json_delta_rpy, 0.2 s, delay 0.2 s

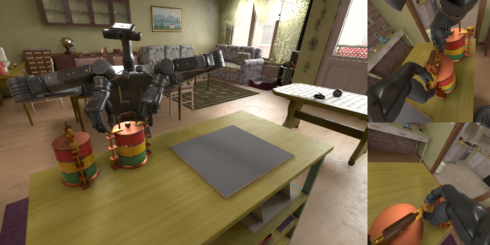R 507 -128 185, 12 17 -98, 83 -56 0, 18, tips 15 31 124, 24 64 125, 6 63 125, -10 42 57, -22 42 51. L 449 18 185, -11 -17 -98, -85 53 0, 18, tips 15 -31 124, 24 -63 125, 6 -65 125, -10 -42 57, -22 -41 52. Base. Camera 1186 -70 508, -85 30 -43, 33 94 1

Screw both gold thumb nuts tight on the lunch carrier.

{"right": {"position": {"x": 0.0, "y": 0.6, "z": 0.1}, "rotation": {"roll": 0.0, "pitch": 0.0, "yaw": 1.5}, "grip": 0.06, "thumb": {"thumb_x": -2.0, "thumb_y": -20.2, "thumb_z": 6.9}, "index": {"index_x": 2.0, "index_y": 11.1, "index_z": 3.0}, "middle": {"middle_x": 0.1, "middle_y": 10.0, "middle_z": 4.0}, "ring": {"ring_x": 0.1, "ring_y": -1.2, "ring_z": 1.3}}, "left": {"position": {"x": 0.2, "y": 1.6, "z": -0.6}, "rotation": {"roll": 0.0, "pitch": 0.0, "yaw": 1.5}, "grip": 0.06, "thumb": {"thumb_x": -1.0, "thumb_y": 19.1, "thumb_z": 6.0}, "index": {"index_x": 1.3, "index_y": -11.0, "index_z": 3.0}, "middle": {"middle_x": 0.4, "middle_y": -10.7, "middle_z": 4.0}, "ring": {"ring_x": 0.1, "ring_y": 1.2, "ring_z": 1.2}, "little": {"little_x": -0.3, "little_y": 1.1, "little_z": 0.3}}}
